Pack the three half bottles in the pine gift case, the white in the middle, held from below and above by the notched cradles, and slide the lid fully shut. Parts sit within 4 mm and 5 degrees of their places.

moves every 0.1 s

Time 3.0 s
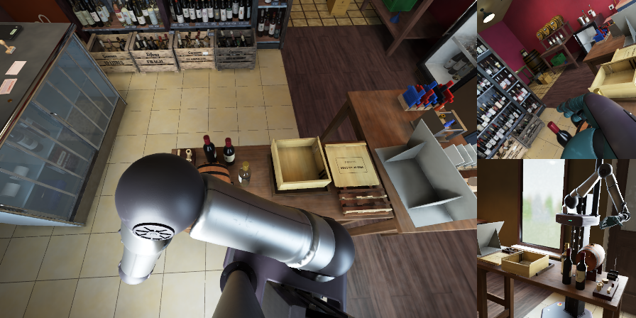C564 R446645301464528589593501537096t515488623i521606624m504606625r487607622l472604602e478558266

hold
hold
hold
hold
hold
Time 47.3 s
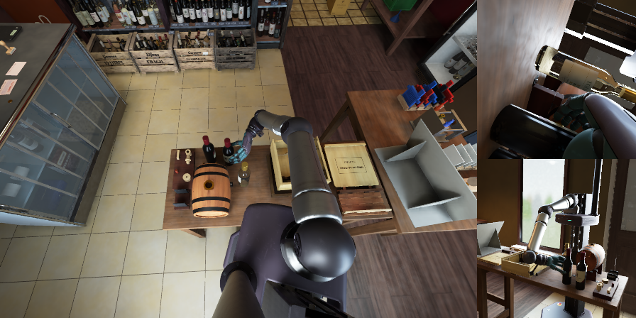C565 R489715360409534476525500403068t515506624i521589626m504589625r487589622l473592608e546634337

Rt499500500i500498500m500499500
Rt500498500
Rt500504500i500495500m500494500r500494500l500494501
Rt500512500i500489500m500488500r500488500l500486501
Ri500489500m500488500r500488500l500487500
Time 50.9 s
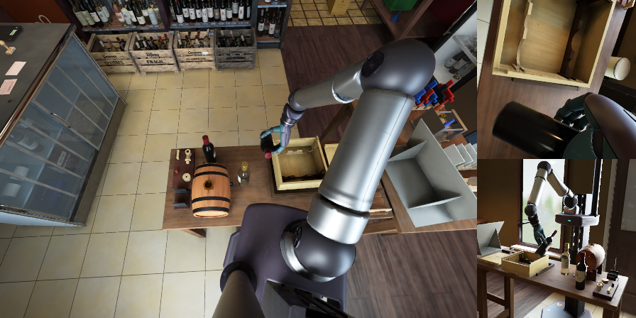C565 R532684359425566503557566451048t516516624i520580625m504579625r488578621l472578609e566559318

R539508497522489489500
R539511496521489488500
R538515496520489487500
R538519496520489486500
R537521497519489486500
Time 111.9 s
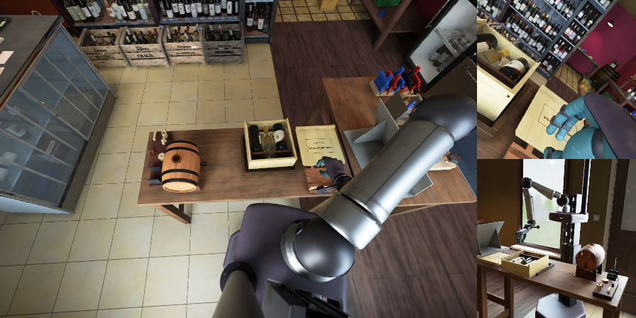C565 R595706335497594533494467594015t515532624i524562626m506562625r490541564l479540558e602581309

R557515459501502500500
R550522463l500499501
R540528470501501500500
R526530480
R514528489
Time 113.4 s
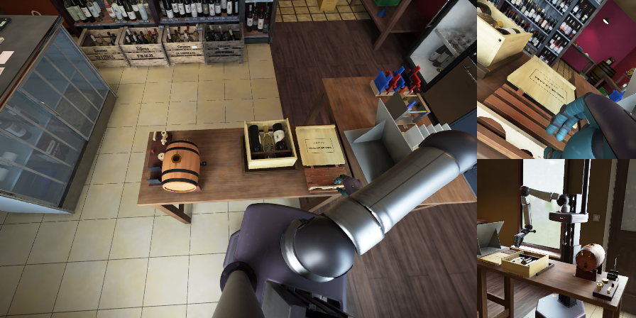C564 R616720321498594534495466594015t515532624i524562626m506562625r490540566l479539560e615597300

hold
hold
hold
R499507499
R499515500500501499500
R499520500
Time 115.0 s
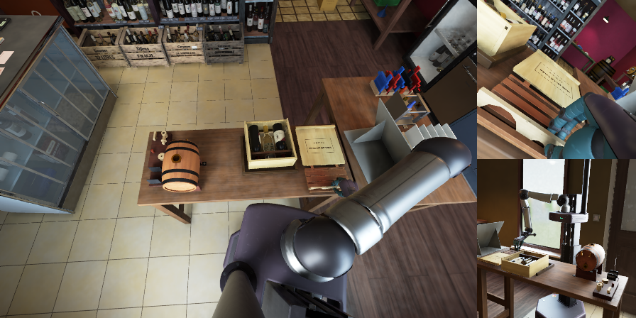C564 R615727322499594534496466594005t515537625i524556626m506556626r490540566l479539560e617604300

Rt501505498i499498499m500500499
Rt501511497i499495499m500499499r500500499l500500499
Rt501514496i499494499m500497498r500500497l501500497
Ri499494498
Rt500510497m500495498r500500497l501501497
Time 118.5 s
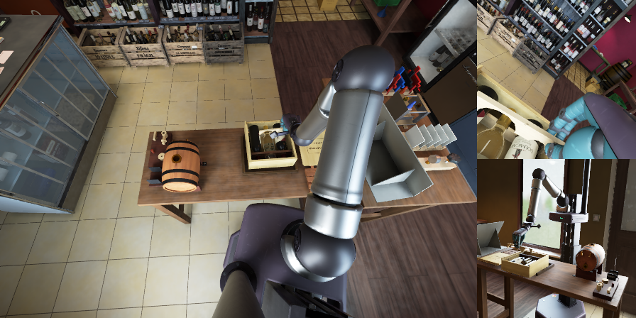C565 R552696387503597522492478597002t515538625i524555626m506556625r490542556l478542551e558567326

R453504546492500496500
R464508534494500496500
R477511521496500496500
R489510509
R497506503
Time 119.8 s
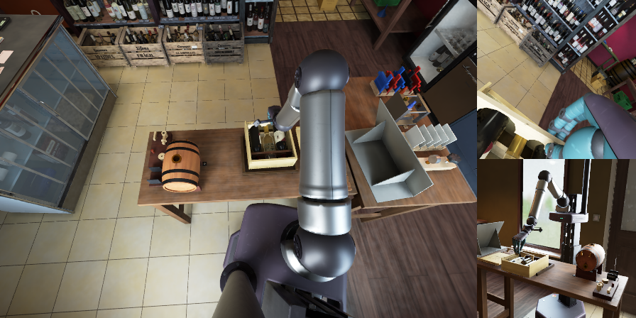C565 R541700399508598515491486599002t515538625i524555626m506556625r490542556l478542551e541572330

hold
hold
R501500499499502499500
R501500499498504498500
R500500500497505497500
R500500500497505497500
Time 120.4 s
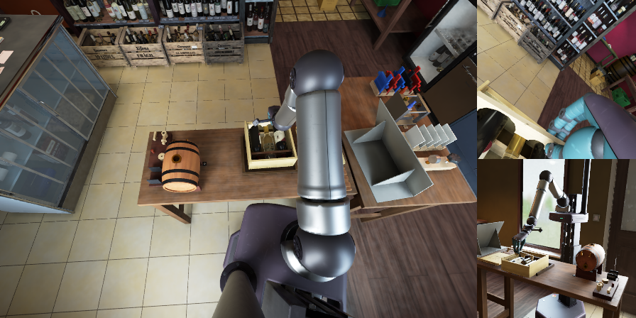C565 R541701399510599513493487599002t515538625i524555626m506556625r490542556l478542551e538572330

R500503500
R500507499
R501512499
R502515499
R502515499
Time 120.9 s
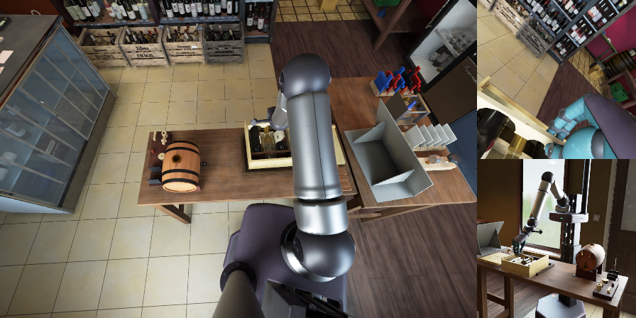C565 R541704399512599511496490599002t515538625i524555626m506556625r490542556l478542551e534575331

R501513498
R500509499
R498506499500500501500
R499506499499500504500
R501506499499500506500
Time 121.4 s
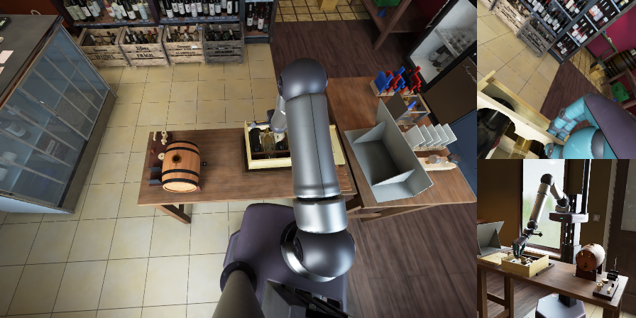C565 R541708399512599511496490599002t515538625i524555626m506556625r490542556l478542551e535578332

R503507498499500508500
R503507499500500508500
R503506499500500507500t502510496i499493497
R503504499
R503502499
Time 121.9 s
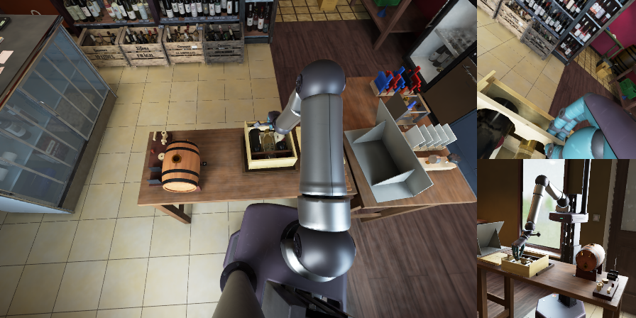C565 R541711399502600510497490600002t515538625i524554625m506556625r490542556l478542551e545580334

hold
hold
hold
R501502499499500499500
R500505500498501499500
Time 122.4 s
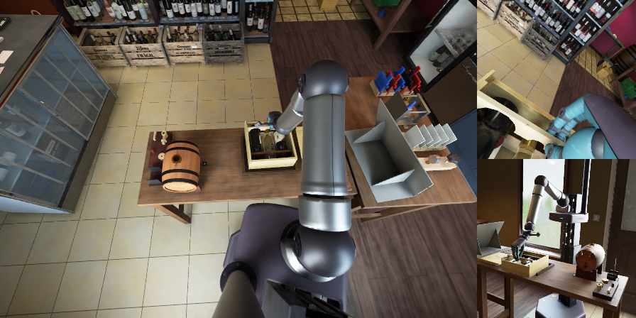C565 R542712399502600510497491600002t515537624i524554625m506555625r490542556l478542551e546581334

R500510500
R500514499
R501517498
R501517498
R501512499
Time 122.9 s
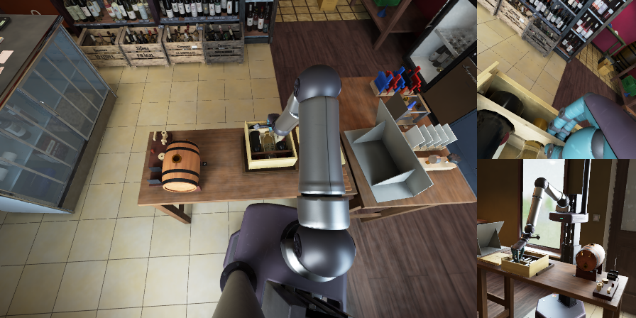C565 R542717399503600508498492600002t515537624i524554625m506555625r490542556l478542551e545585336

hold
hold
hold
R501500499t501508498i499496499m500498499
R501498499t500503500i500499500m500499500
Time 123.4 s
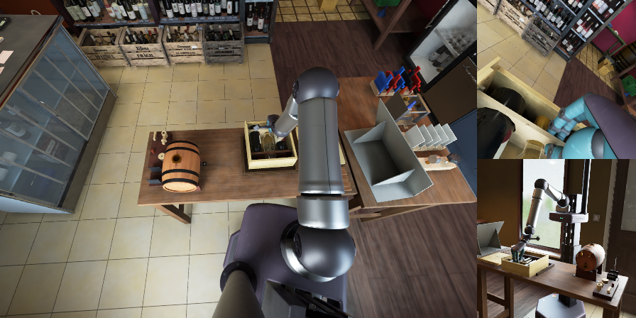C565 R542719399503600508498492600002t515537624i524554625m506555625r490542556l478542551e545587336

R501496499t500499500i500501500m500501500
R501493498t500497500i500503500m500503500
R501488498t500496500i500505500m500505500
R501482497t500497500i500504500
R501474496i500503500r500499502l500499501
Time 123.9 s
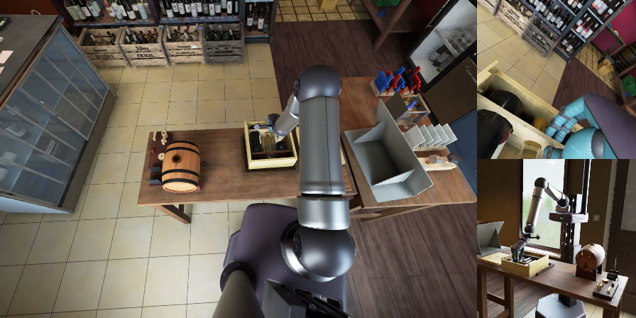C565 R542716399503600508498492600011t515533625i524558625m507560625r490542556l478542551e545584335

R501468494i500502500r500499504l501497503
R501467495r500497505l500498505
R501472495r500499506l500499503
R501482496l500500502
Rr500501503l501500502
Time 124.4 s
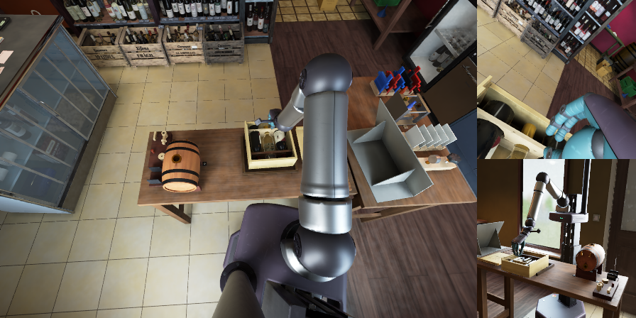C565 R542705397503600508498492600013t515533625i524560625m507561625r490540563l478539555e545574331

R500496498r500500502
Rr500500502
Rl500500502
hold
Rr500500501l500500502 B501500500
R501499499 B508500500
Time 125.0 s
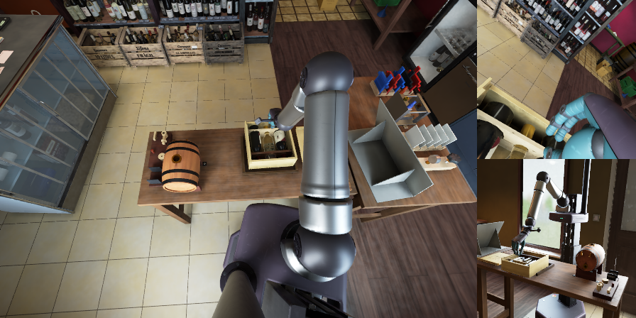C565 R542704397503600508498492600013t515533625i524560625m507561625r490540566l479539559e545574331

B520500500
B534500499
B546500498
B552500498
B552500499
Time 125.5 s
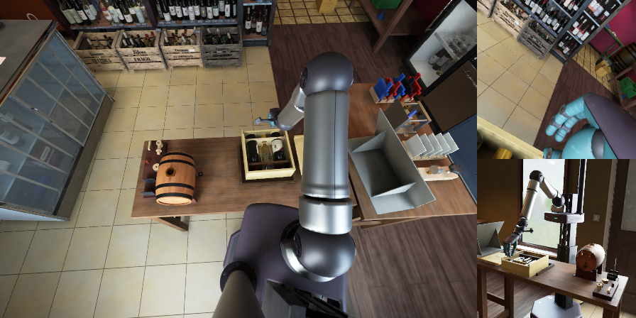C565 R542704397503600508498492600013t515533625i524560625m507561625r490540566l479539559e545574331

B546501499
B537501499
B525500499
hold
hold
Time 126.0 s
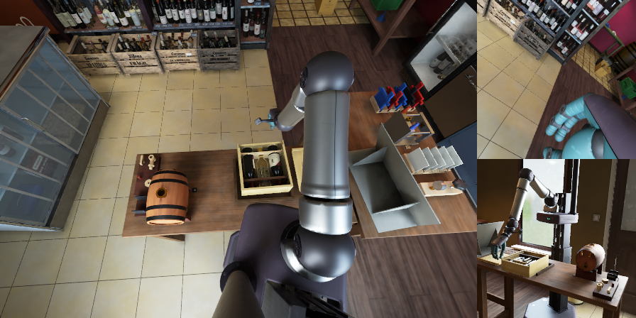C565 R542704396503600508498492600013t515533625i524560625m507561625r490540566l479539559e544573329

hold
hold
hold
hold
hold
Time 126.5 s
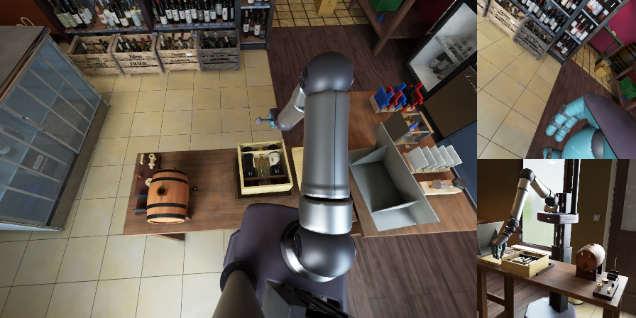C565 R542704397503600508498492600013t515533625i524560625m507561625r490540566l479539559e545574331

hold
hold
hold
R512500495502500500500t500495499i499505500m500505500
R524500490504500499500t500492499i499508500m500508500
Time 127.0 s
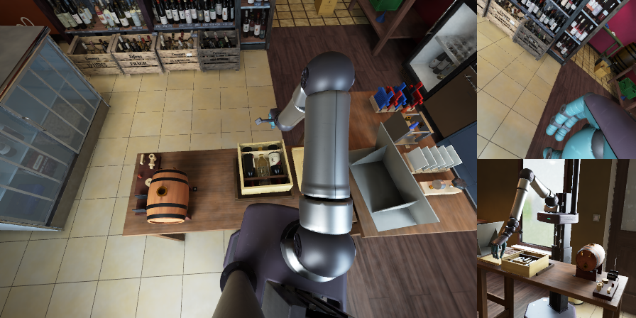C565 R543704397503600509498491600017t515531624i524563625m507563625r490540566l479539559e546574331

R542501482505499499500t500493500
R556501477505499499500
R566501474500499499500
R570501474493499499500
R572502475486499500500
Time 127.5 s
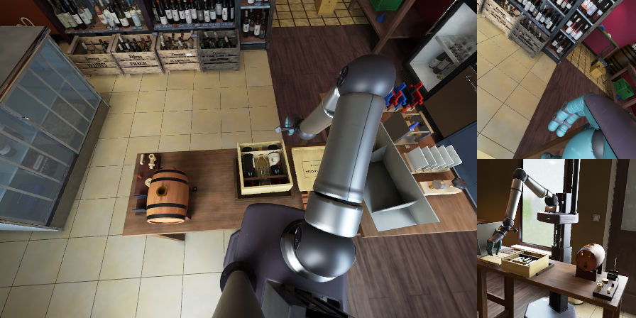C565 R565705388505600509497491600029t515525625i523568625m507569625r490540566l479539559e564573328

R573504475480499501500
R573509476478499502500
R572514476478499502500
R563523479481499502500
R550530483485499502500
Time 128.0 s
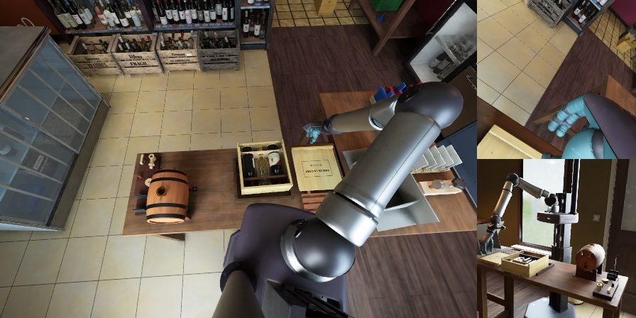C565 R592711379502598481495519598029t515525625i523568625m507569625r490540566l479539559e594578315

R532533488490499501500
R517531493494500501500
R506522497
hold
R500504499
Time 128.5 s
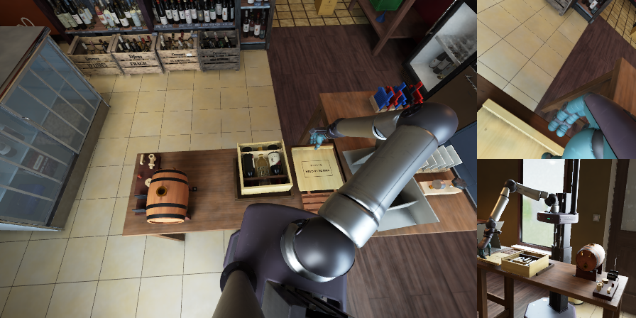C565 R598720376501597474494526596029t515525625i523568625m507569625r490540566l479539559e602590313

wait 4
R499499499
R498499499
hold
hold
hold
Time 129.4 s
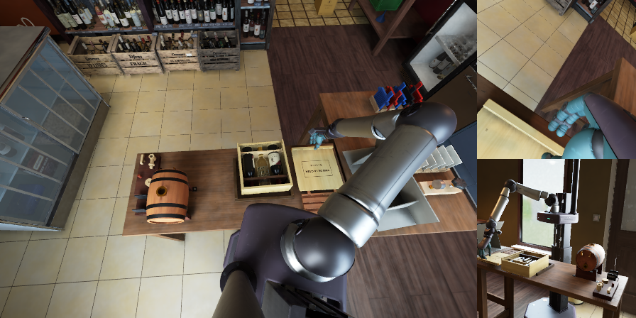C565 R598720376501597474495526596029t515525625i523568625m507569625r490540566l479539559e602590313

hold
R500506499
R501513499500499499500
R501518499
R501518499t500503500m500499500
R500516499t501508498i500498499m500497499r500500499
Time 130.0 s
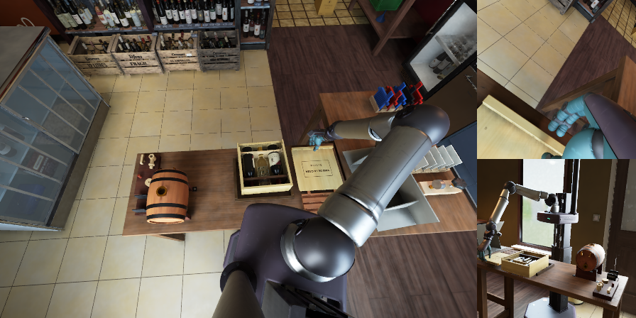C565 R598725376502597474494526596028t515525625i523568625m507569625r490540566l479539559e602594315

R500514499t500503500i500497500m500497500r499500500
R499510499t500508498m500497499r500500499l500500499
Rt501512497i500495499m499495498r500500497l500500497
Rt500498500i500499500m500499500r501500500l500500501
Rt500496501i500496500m500497501r500500501l500500501
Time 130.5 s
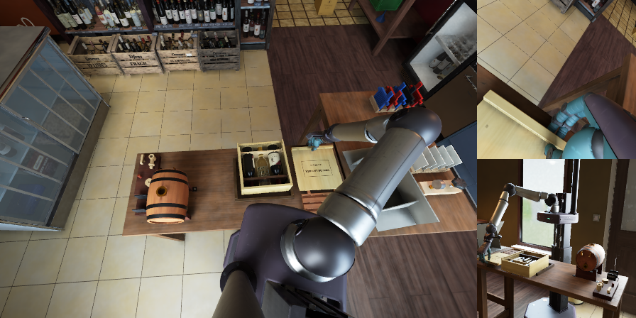C565 R598729376502597474494526596013t516536623i523564625m506564624r490540564l478539558e602597316

Rt500497501i500501501m500501501
Rt501510498i500496499m500496499r499500499l500500498
Rt502521493i499491497m499492496r500500497l501500497
Rt502522492i499490497m500490496
Ri499490497r500500497l501501497
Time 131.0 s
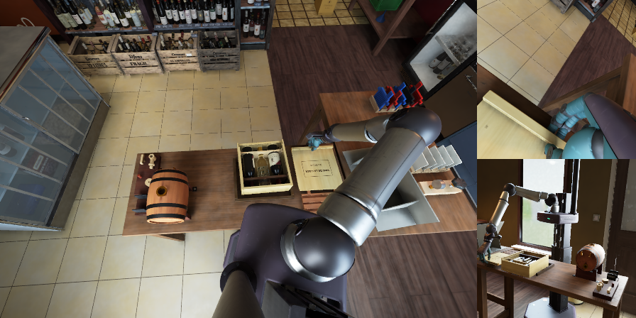C565 R598729376502597474494526596010t516537623i523562625m506562624r490540563l479539557e602597316

Rr500500497
Ri498490497m499491497l501501498
Rt501519493r500500497l500500498
Rm499490496l500500498
hold
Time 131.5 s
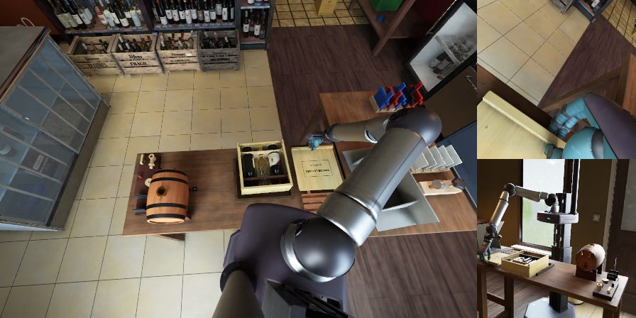C565 R598729377502597474494526596009t516537623i523561625m506561624r490540559l479540554e602597316

Rr500501498l500501498
hold
R500498499
R500492499502500500500r500501498l500501499
R500484500504500500500
R498471500507500501500
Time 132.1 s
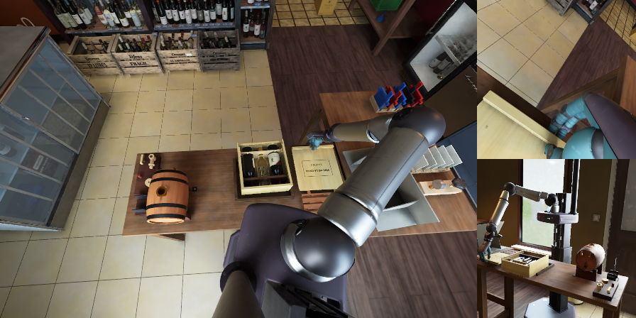C565 R598726377502597477494524597009t516537623i523561625m506561624r490542556l478542551e602596315

R497459500509500501500t502520492r499502499
R495447500512500501500
R494439500513499501500
R493434500514499501500
R493433500514499501500
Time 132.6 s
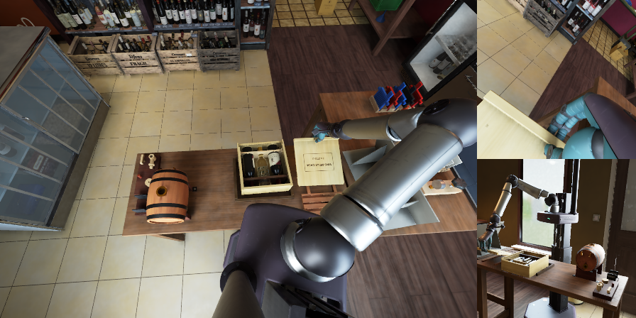C565 R596705378501600493493507600009t516536624i523561625m506560624r490543556l478542551e604580307

R493433500514499501500
R492435501514499501500
R488440505513499501500
R483448510511499501500m500492497
R475460518508499501500
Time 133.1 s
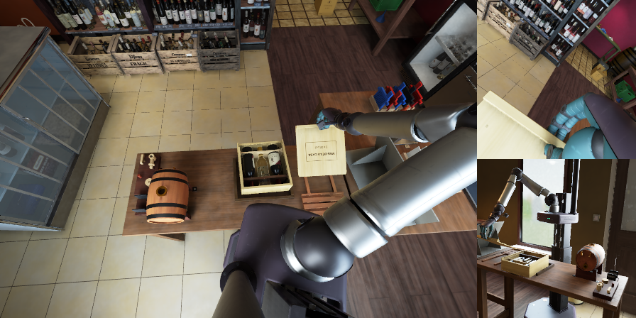C564 R592682381500599511492489599009t516536624i523561625m506560624r490543556l478542551e603565294

R468472525
R460484533
R453494539499500500500
R449501543498500500500
R447504544497500500500
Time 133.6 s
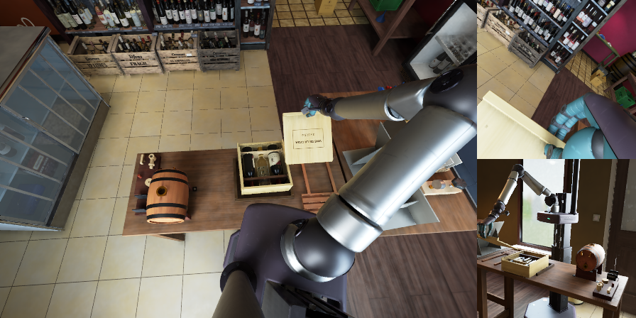C565 R576678395499599513492487599009t516536624i523561625m507561624r490543556l478542551e590560305

R446505545497500500500
R446505545497500499500
R446505545497500499500
R446505545497500499500
R446505545
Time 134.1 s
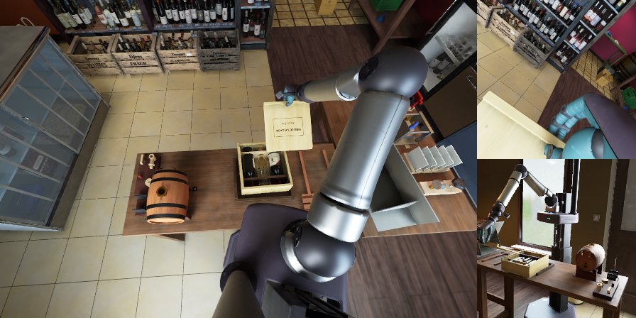C565 R555680413500600508491492599009t516536624i523561625m507561624r490543556l478542551e568564321

R446505545497500500500
R447507543497500499500
R449509540496500499500
R454513533496500499500
R460516526495500500500
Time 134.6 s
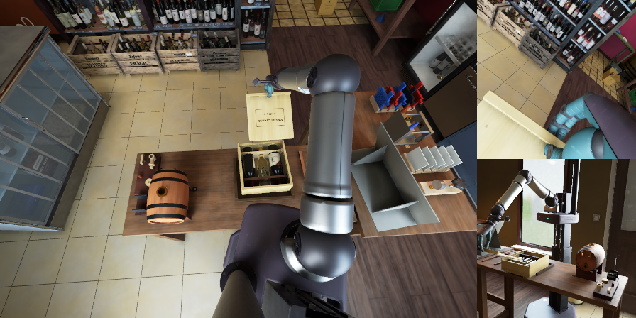C565 R535684429500600503491497600009t516536624i523561625m507561624r490543556l478542551e549575331

R465521519494500500500
R469525514494500500500
R472525509494500499500
R477522506495500499500
R484514503496500499500
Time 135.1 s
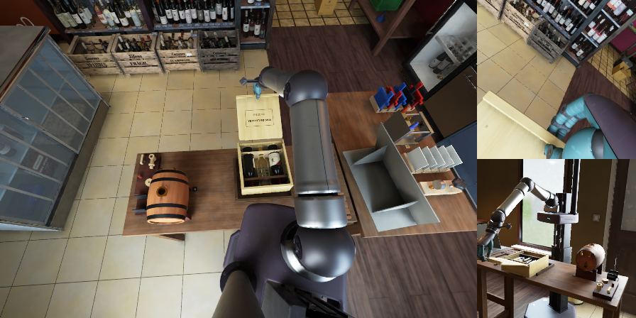C565 R524694434501600495491505600009t516536624i523561625m507561624r490543556l478542551e540589336

hold
R498502499499500500500
hold
hold
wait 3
R502498498t501522491i499491497m499492497
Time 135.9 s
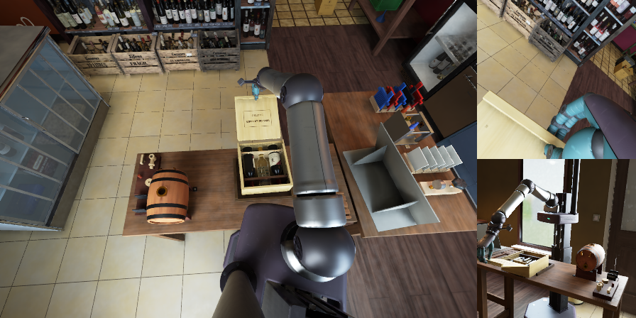C565 R522695434501600494491506599010t516536624i523561625m507561624r490543556l478542551e538592337

hold
hold
hold
hold
R502506494496500500500
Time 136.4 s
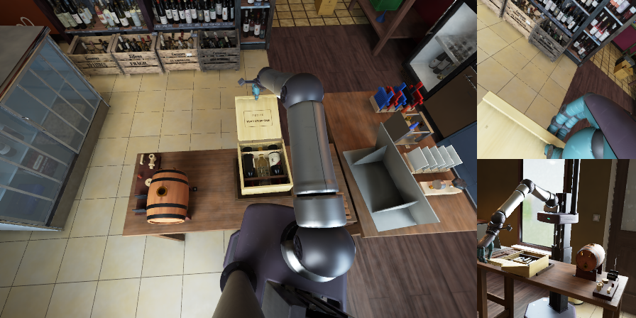C565 R523695434501600494491506599009t515537624i523561625m506561624r490543556l478542551e539592337

R503513490493500500500
R503519489492500500500
R502521492494500500500
R501520495499500500500
R501520497504500500500
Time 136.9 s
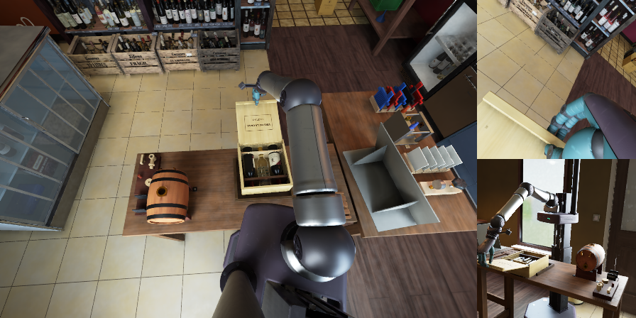C565 R523703431501599488491512599009t515537624i523561625m506561624r490543556l478542551e539597338

R500517497507500501500
R501514496508500501500
R501508494
R502504492504500500500
R502501490t502519492i499488496m499489495
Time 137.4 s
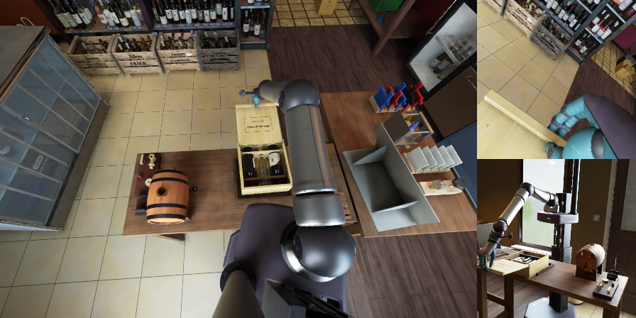C565 R523707430501600495491505600009t516539623i523563626m506563626r490543556l478542551e538597338

R502500490
R502500490t502516493m499487494
hold
hold
hold
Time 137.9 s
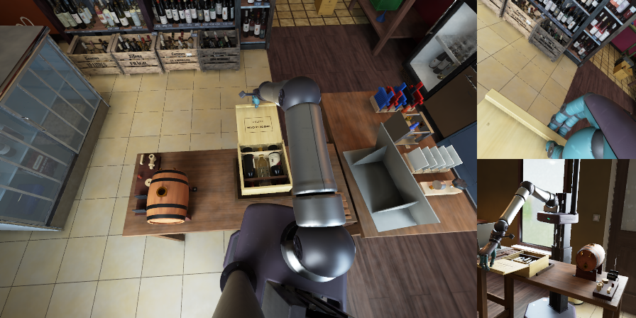C565 R523707429500600497491503600009t516541622i524564626m506564626r490543556l478542551e538595337

hold
Rt501514494i498485495m500485494
hold
R502502494
R502501492500500500500
R504501488
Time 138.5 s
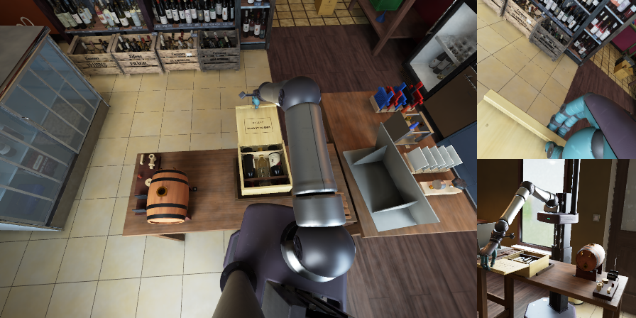C565 R524707428501600496491504600009t516540623i525563626m507563626r490543556l478542551e538595338

R506500484
R507500483500501500500
R508499484
R507500485500502500500
R506500488
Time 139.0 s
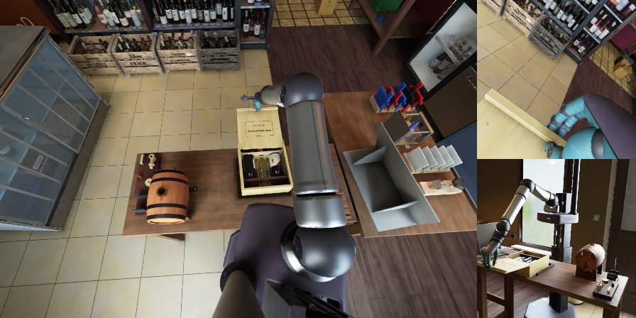C565 R526707423500600496492504600009t516540623i525563626m507563626r490543556l478542551e538591337

hold
hold
hold
hold
R498505496497499500500
R494510494495499500500
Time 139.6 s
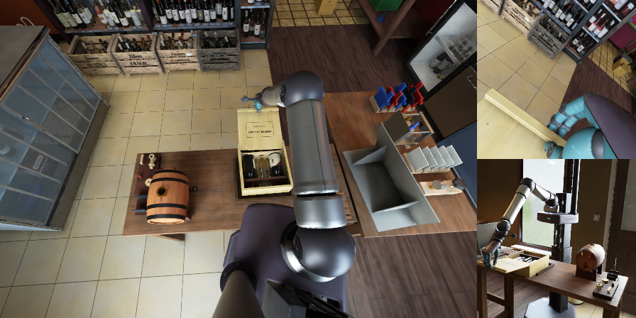C565 R526707422500600496493504600009t517540623i525563626m507563626r490543556l478542551e538590336

R494513489493499500500
R497513482494499499500
R500510473495499499500
R503507465
R504503459498500500500
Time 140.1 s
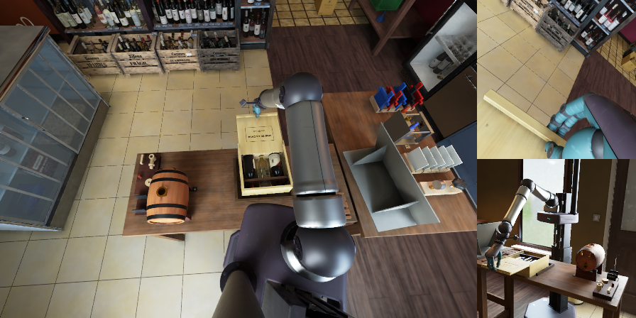C565 R525712416501599489492511599009t516540623i525563626m507563626r490543556l478542551e538590336

R504502454t502515494i497486495m499486493
R505501450
R505501447
R505500446
R505500445
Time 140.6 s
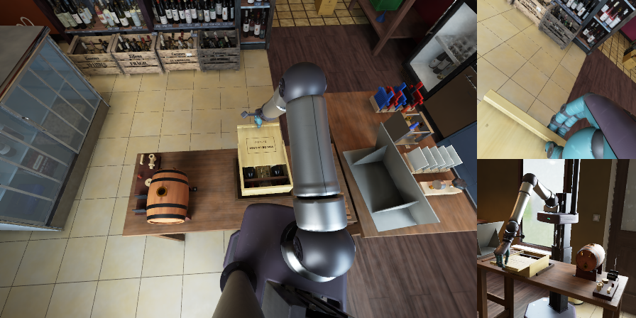C565 R526712399501599488492512599009t516540623i524563626m507563626r490543556l478542551e535581333

R505500445
R505501446
R505500453
R504501461
R503500470
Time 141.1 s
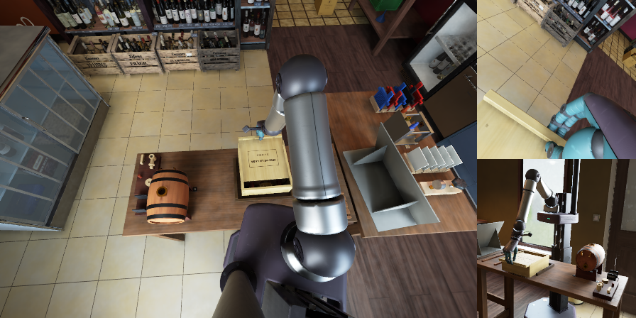C565 R527712381501599488492512599009t516540623i524563626m507563626r490543556l478542551e532575330

R503500475
R503500477
R503500479
R502500484
Rt502514495m498485493
